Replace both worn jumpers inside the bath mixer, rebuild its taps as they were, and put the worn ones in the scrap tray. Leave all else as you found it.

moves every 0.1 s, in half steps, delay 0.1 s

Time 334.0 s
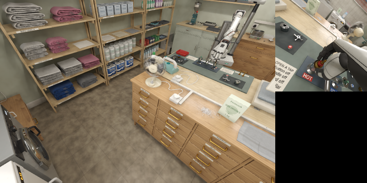C542 R732672581502600500428501431034t522539677i534594678m509595678r486557594l470556584e808573688

R500498500501548502500
R499498498501556502500
R499498498501564502500
R499498498503574501500
R499500498502586499500
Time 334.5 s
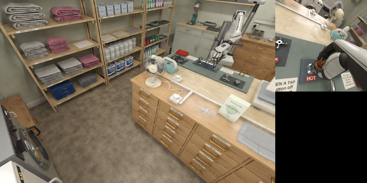C542 R732672581501600499403500478035t522539677i534595678m509595678r486557594l469556585e806573684

R499500498502594499500
R497500499503598501500
R499500498504598498500
R500502500503600497500
R500502500503600497500
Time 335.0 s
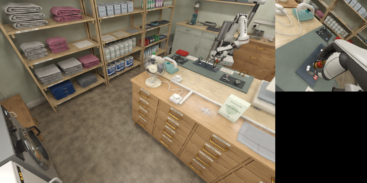C542 R731672580499600498423501564035t522539677i534595678m509595678r486557594l469556585e797578661

R500502500501602497500
R500502500501604497500
R498502501501602497500
R498502501501602497500
R499500503498600496500
